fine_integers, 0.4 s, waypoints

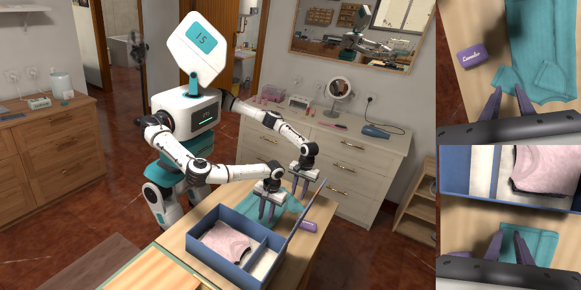R 544 -75 63, 0 0 -100, -100 1 0, 28. L 601 160 70, 0 0 -100, -100 2 -1, 35. Base. Camera 839 -940 924, -47 73 -50, 82 58 6
54446,-7533,6311,-22060,22332,45,2816,60147,16014,6982,-22039,22380,-102,3537,0,0,0

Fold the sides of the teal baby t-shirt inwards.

55505,-7487,3291,-22057,22324,20,2816,62341,15289,3576,-22017,22362,-141,3537,-22,2,1
